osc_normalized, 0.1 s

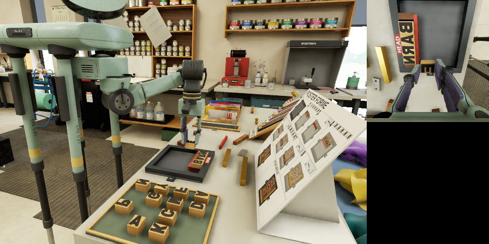R 576 -70 65, 0 0 -100, -100 0 0, 33. Base. Camera 787 -818 365, -29 91 -29, 95 31 2

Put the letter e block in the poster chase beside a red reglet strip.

[0.001, -0.007, -0.026, 0.000, 0.000, 0.000, 0.54, 0.000, 0.000, 0.000]
